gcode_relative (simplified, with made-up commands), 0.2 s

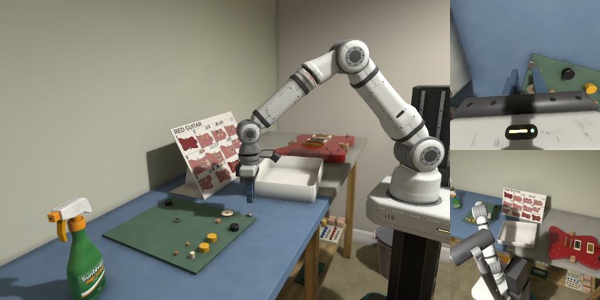R 453 -399 74, -1 0 -100, 88 47 -1, 26. Base. Camera 1204 181 501, -71 -65 -26, -66 75 -5

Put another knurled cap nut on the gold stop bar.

G91 G1 X11.6 Y3.4 Z-9.6 A-0.1 B-0.1 C0.7 S25.5
